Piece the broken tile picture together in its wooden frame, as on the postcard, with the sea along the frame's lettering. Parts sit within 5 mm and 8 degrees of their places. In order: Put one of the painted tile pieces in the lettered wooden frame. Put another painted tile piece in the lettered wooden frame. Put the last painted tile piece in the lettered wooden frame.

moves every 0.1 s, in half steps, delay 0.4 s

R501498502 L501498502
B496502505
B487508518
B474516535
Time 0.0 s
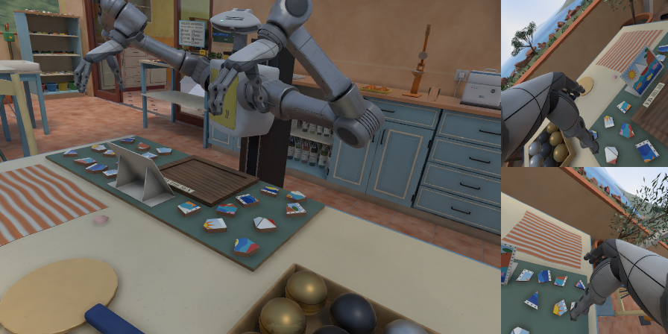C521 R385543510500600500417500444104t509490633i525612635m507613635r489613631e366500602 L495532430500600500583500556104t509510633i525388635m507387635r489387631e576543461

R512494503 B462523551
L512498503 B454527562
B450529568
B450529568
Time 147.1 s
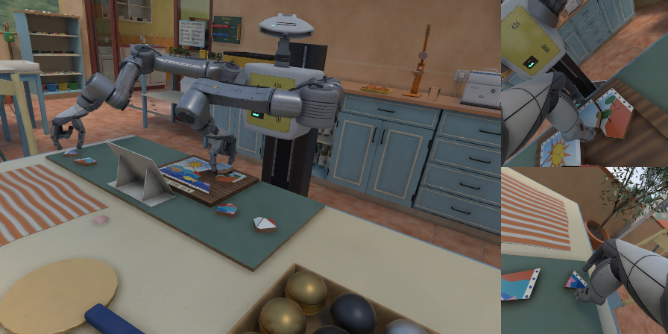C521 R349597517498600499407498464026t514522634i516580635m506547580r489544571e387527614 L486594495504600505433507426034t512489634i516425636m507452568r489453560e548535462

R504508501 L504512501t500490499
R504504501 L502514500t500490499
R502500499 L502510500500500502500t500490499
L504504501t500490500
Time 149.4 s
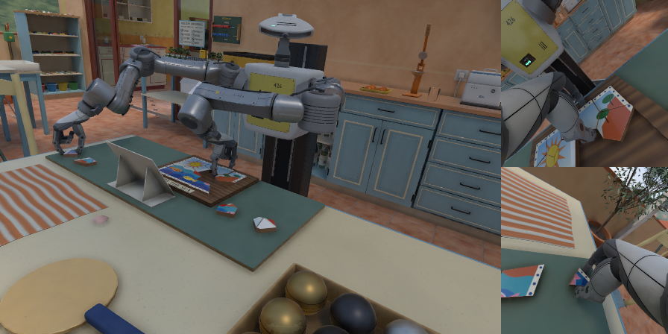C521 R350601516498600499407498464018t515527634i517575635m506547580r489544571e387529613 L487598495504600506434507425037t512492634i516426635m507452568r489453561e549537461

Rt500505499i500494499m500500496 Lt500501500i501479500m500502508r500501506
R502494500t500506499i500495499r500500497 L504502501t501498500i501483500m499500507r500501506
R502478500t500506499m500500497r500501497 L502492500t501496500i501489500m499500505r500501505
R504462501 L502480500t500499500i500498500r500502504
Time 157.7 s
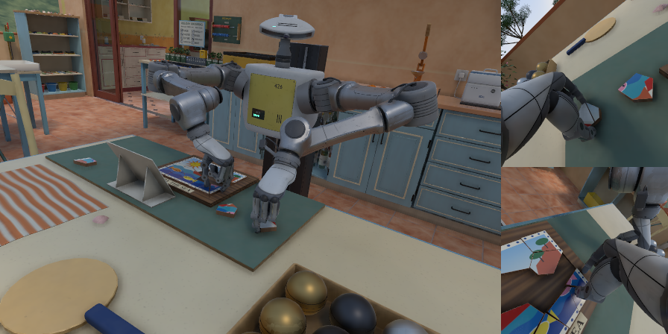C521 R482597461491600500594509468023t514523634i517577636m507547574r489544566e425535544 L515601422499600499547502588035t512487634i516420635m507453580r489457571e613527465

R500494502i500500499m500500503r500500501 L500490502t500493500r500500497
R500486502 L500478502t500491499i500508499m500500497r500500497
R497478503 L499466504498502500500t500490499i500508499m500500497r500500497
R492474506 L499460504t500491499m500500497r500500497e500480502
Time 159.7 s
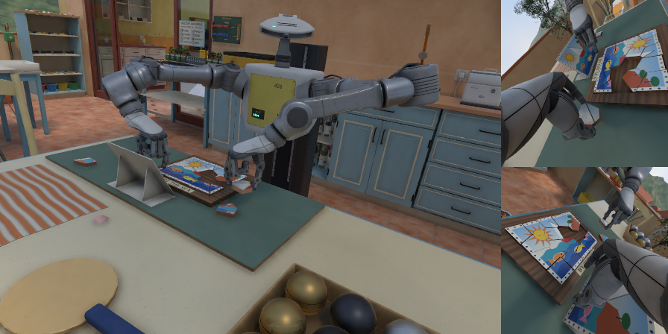C521 R427589480496600500592503460041t512511634i516590636m507547580r489543571e399534574 L498587450492600500599508492033t513486634i516421635m507452568r489454561e609516466

R399498538500504498500e493508513 L463498561504562501500t500491500
R398500540500504498500e497508512 L463498561504562501500t500491499
R401502539500504498500e501506502 L461498563504562501500t500491499
R403506537500504500500e504506491 L463500563504562501500t500491499
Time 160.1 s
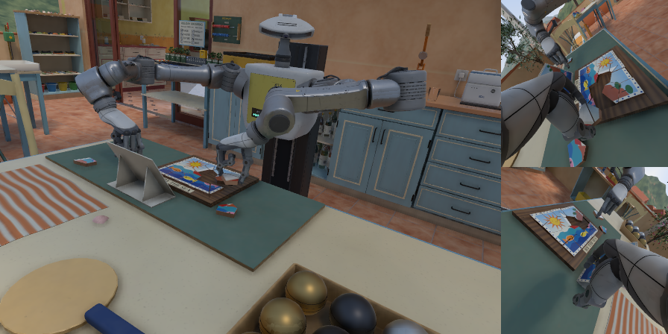C521 R406589488498600499591501458041t512511634i516590636m507547580r489543571e395535581 L490587462491599504587510451033t513486634i516421636m507452568r489454561e599521462

R410508533500504500500 L463500561504562501500t500491499
R423510530500504498500 L464502559502560500500t500491499e398528497
R443514524500504498500 L467508554502560499500t500492499e397526503
R465516517500504500500 L473510547502560499500t500492499e393524508
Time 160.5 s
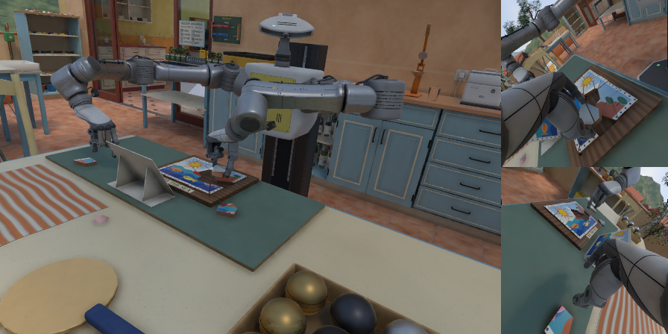C521 R385590495500600499589499455041t512511634i516590636m507547580r489543571e394536584 L482587475493599510557512419033t513486634i516421636m507452568r489454561e583527458

R482518508 L479516536504558499500t499491499e403530512
R495516503500502500500e508516481 L486516524502554500500t500491500e416526516
R502510500 L493516513502542500500t499491500
R503510503 L498516508500524498500t499491499
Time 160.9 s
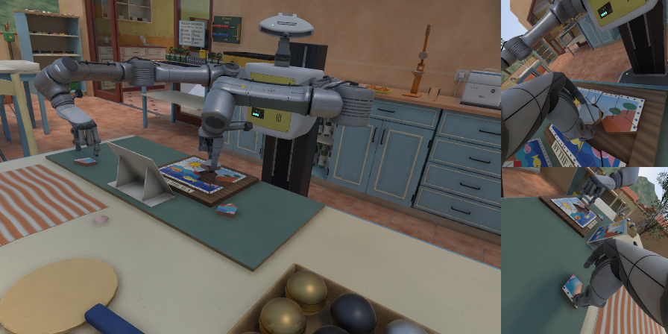C521 R371593500502600499588497453041t512511634i516590636m507547580r489543571e395537581 L476588486498599514518514403033t513486634i516422636m507452568r489454561e563532458

R504498501 L501508502500512498500t499491499
L504508501t499491499
Lt499491499
Lt499491499
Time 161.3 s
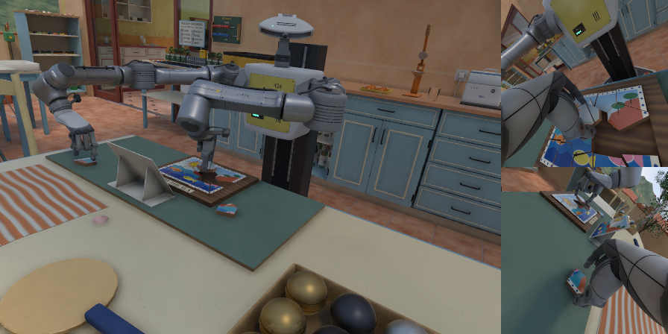C521 R370596500503600499588497452041t512511634i516590636m507547580r489543571e395540580 L473592489502599515488516402033t513486634i516422636m507452568r489454561e551536461

Lt499491499
Lt499491499
Lt499491499
Lt499491499
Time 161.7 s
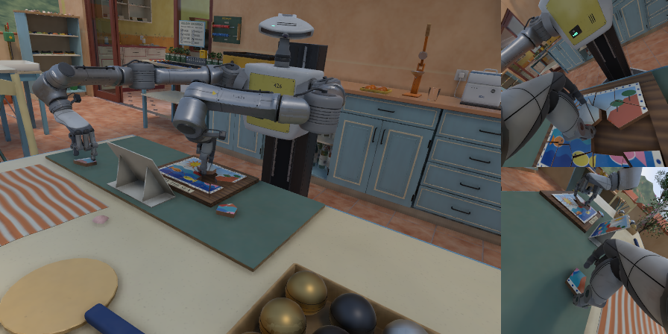C521 R370596500502600499588497452041t512511634i516590636m507547580r489543571e395540580 L473593489503599515486516402033t513486634i516422636m507452568r489454561e550537461

Lt499491499
R508496502 L504500499t499491499
Lt499491499
Lt499491499
Lt499491499
Lt499491499
L504498501t499491499
R506502501 L506500501500498502500t499491499
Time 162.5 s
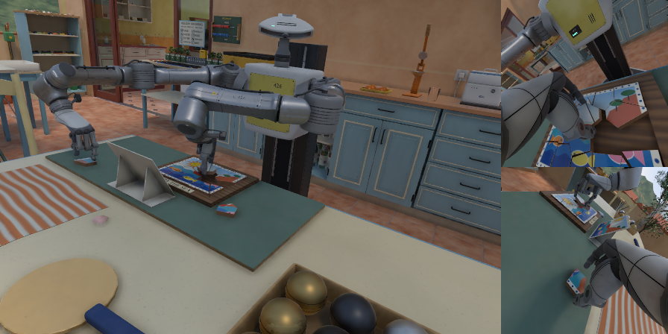C521 R371596500502600499588497452041t512511634i516590636m507547580r489543571e395540581 L474593489503599515486516402033t513486634i516422636m507452568r489454561e550537461

R506508501501500502500 L505502503500496502500t499491499
R506512501 L505502503500496500500t499491499
R506512501 L504500501500496500500t499491499
R506512501 L504504501t499491499
R506512501 L504508501t499491499
R503508503 L502510500t499491499
